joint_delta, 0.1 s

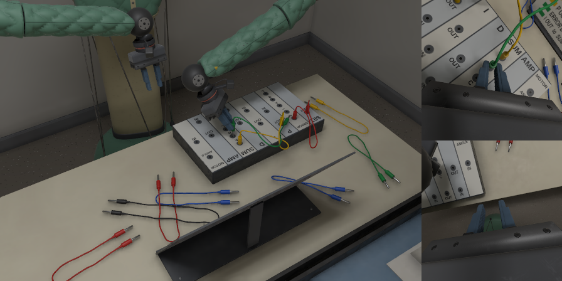R joints 96 23 -108 128 -114 74 -89, 565 74 1033, 30 10 -95, 33 -94 0, 29. L joints 87 49 -115 119 48 -94 139, 678 310 910, 29 51 -81, 87 -49 0, 13. Torso joints 776. Camera 1775 8 1938, -70 15 -70, 21 98 0

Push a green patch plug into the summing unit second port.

R500500500500499500500500 L497499497497496504502487
